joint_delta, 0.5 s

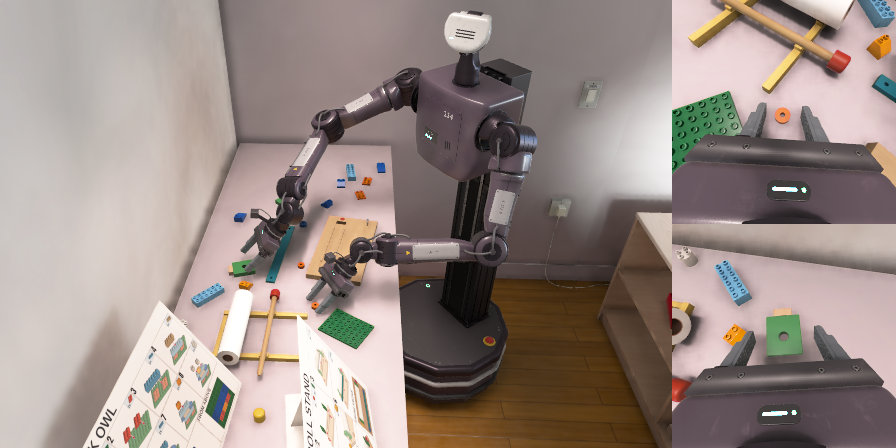R joints 67 22 -86 59 -35 -46 -60, 735 -165 43, 67 -21 -71, -30 -96 0, 85. L joints 21 19 -42 85 3 -52 -141, 640 94 16, 73 -5 -68, -7 -100 0, 50. Torso joints 700. Base. Camera 1196 1118 1177, -42 -68 -60, -85 53 -1

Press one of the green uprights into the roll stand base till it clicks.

R485475475448547525481500 L501500499499502500500500 B500500500
